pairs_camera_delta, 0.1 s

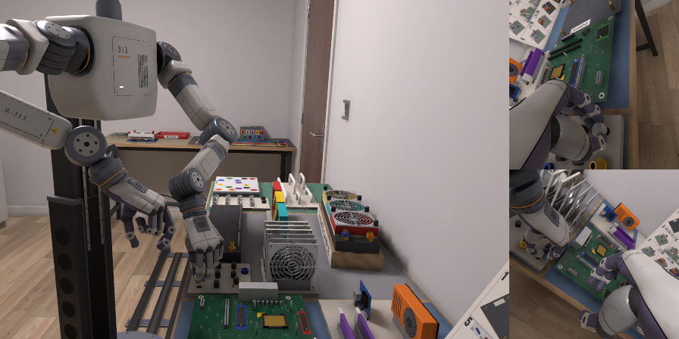R -215 145 768, -3 97 22, 100 1 9, 36, tips 15 22 124, 23 73 125, 6 72 125, -10 41 65, -22 40 59. L -134 252 911, -3 97 23, -53 -21 82, 12, tips 16 -32 124, 23 -59 125, 6 -59 125, -10 -40 64, -21 -40 57. Base. Camera 1299, 3 -97 -22

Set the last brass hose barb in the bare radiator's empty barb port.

R: position x=+15 y=+12 z=+30 rotation rx=+0.3 ry=-9.3 rz=-2.2 grip=-1 thumb thumb_x=+0 thumb_y=+0 thumb_z=+0 index index_x=+0 index_y=+0 index_z=+0 middle middle_x=+0 middle_y=+0 middle_z=+0 ring ring_x=+0 ring_y=+0 ring_z=+0 little little_x=+0 little_y=+0 little_z=+0 | L: position x=+5 y=-40 z=+10 rotation rx=-0.1 ry=-2.3 rz=-0.5 grip=-12 thumb thumb_x=+0 thumb_y=-15 thumb_z=-4 index index_x=-1 index_y=+8 index_z=-2 middle middle_x=+0 middle_y=+9 middle_z=-3 ring ring_x=+0 ring_y=+0 ring_z=-3 little little_x=+1 little_y=+0 little_z=-2 | base forward=+0 left=+0 turn_left=+0.0
